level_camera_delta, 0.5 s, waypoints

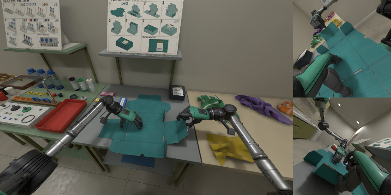R 181 461 349, -62 78 7, -78 -63 7, 27, tips 15 18 106, 16 77 108, 6 43 75, -10 40 66, -21 39 60. L -97 545 384, 3 100 2, -100 2 7, 96, tips 16 9 123, 21 -106 124, 4 -106 125, -12 -107 122, -28 -104 102. Base. Head 4 38. Camera 560, 0 63 77, 100 0 0

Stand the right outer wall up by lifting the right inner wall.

R499501502500500500501t501499500i500500500m501500499r500500500l499500500 L496513499498499503489t502498500m499504502
